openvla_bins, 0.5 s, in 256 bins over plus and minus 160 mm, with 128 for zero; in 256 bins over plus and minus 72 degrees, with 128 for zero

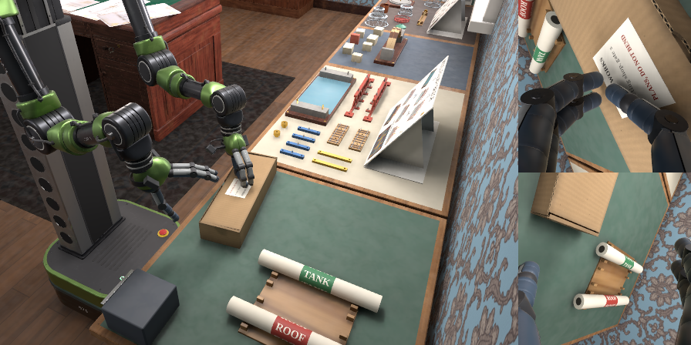R -158 56 986, 71 46 53, 67 -69 -29, 126, tips 0 -75 146, 12 74 147, -12 74 146. L -39 27 1188, 29 95 -11, -28 20 94, 2, tips 0 10 145, 12 -10 146, -12 -10 146. Base. Camera 843, 2 -78 -62

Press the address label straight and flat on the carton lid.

128 128 128 128 128 128 255 128 128 128 128 128 128 128 128 128 120 136 117 128 128 128 24 128 128 128 128 128 128 128 128 128 128 128 128
